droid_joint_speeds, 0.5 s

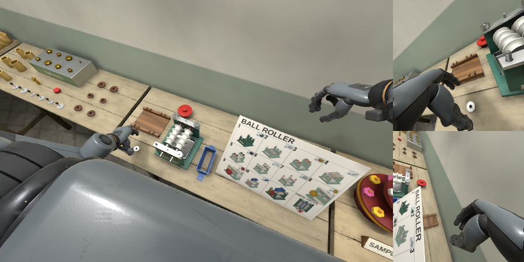R joints 18 64 -14 129 67 -71 9, 522 -215 1149, 0 -1 -100, 78 62 0, 21, tips 17 28 123, 25 66 125, 6 65 125, -13 40 67. L joints -27 95 -46 119 -32 -37 134, 300 414 883, 1 1 -100, -94 -35 -1, 82, tips 17 2 124, 28 -96 125, 6 -97 124, -13 -41 66. Torso joints 810. Base. Head 22 60. Camera 112 25 1548, 46 18 -87, 37 -93 0

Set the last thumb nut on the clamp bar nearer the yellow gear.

[0.00, 0.00, 0.00, 0.00, 0.00, 0.00, 0.00, 0.78, 0.000, 0.000, 0.000, 0.000, 0.000, 0.000, 0.000, 0.000, 0.000, 0.000, 0.000, 0.000, 0.00, -0.03, 0.01, -0.07, -0.12, 0.11, 0.00, 0.27, 0.000, -0.011, -0.001, -0.001, 0.014, 0.000, 0.000, 0.021, 0.001, 0.000, 0.000, 0.003, 0.000, 0.000, 0.000, 0.000, 0.00, 0.00]
